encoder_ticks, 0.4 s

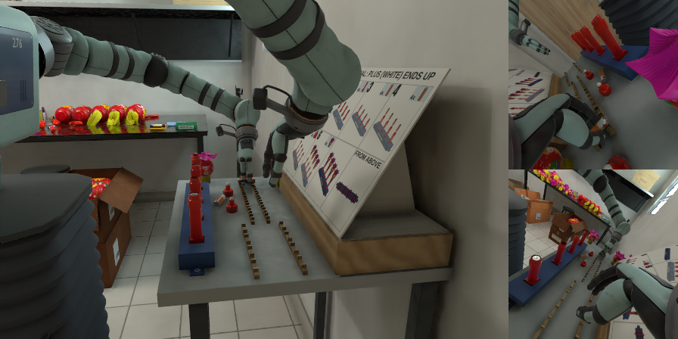R joints 111 43 -121 76 -25 59 92, 520 -70 932, -24 1 -97, 4 100 0, 30, tips 13 18 105, 18 60 105, 4 61 105. L joints 67 65 -80 66 -65 72 65, 523 323 801, 0 0 -100, 1 100 0, 11, tips 13 -28 104, 17 -51 105, 3 -51 106. Torso joints 229. Base. Camera 405 -629 1107, 14 95 -28, 99 -15 0
3312,2536,671,2912,1763,2717,3091,30,13,18,105,18,60,105,4,61,105,2806,2784,1142,2799,1306,2872,2783,11,13,-28,104,17,-51,105,3,-51,106,229,0,0,2048

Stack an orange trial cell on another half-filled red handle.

3313,2536,671,2912,1763,2717,3091,30,13,17,105,18,60,105,4,60,105,2757,2846,1212,2865,1415,2843,2838,0,13,-33,103,17,-50,105,3,-49,105,229,0,0,2048
